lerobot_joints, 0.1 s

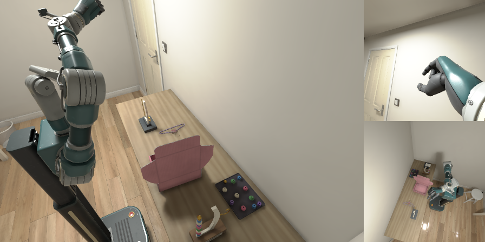R joints 157 6 -81 89 60 -52 115, 309 297 839, 47 81 -34, 57 1 82, 15, tips 15 26 124, 16 68 125, 6 43 75, -10 41 66, -21 39 59. Torso joints 723. Base. Camera 247 -716 1000, 30 70 -65, 91 -42 -4
{"j1.pos": 156.9, "j2.pos": 6.0, "j3.pos": -80.6, "j4.pos": 88.7, "j5.pos": 59.6, "j6.pos": -52.3, "j7.pos": 114.5, "grip.pos": 16, "thumb_x.pos": 15.1, "thumb_y.pos": 25.6, "thumb_z.pos": 124.5, "index_x.pos": 15.6, "index_y.pos": 67.9, "index_z.pos": 125.3, "middle_x.pos": 6.4, "middle_y.pos": 43.2, "middle_z.pos": 74.5, "ring_x.pos": -9.8, "ring_y.pos": 40.5, "ring_z.pos": 66.2, "little_x.pos": -21.4, "little_y.pos": 39.4, "little_z.pos": 59.4, "t1.pos": 723.4, "forward.pos": 0.0, "left.pos": 0.0, "turn_left.pos": 0.0}

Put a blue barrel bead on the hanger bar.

{"j1.pos": 156.4, "j2.pos": 8.4, "j3.pos": -86.3, "j4.pos": 90.2, "j5.pos": 43.5, "j6.pos": -36.8, "j7.pos": 102.6, "grip.pos": 16, "thumb_x.pos": 15.3, "thumb_y.pos": 25.4, "thumb_z.pos": 124.5, "index_x.pos": 15.4, "index_y.pos": 68.1, "index_z.pos": 125.3, "middle_x.pos": 6.3, "middle_y.pos": 43.0, "middle_z.pos": 74.0, "ring_x.pos": -9.8, "ring_y.pos": 40.5, "ring_z.pos": 66.5, "little_x.pos": -21.0, "little_y.pos": 39.6, "little_z.pos": 59.5, "t1.pos": 723.3, "forward.pos": 0.0, "left.pos": 0.0, "turn_left.pos": 0.0}
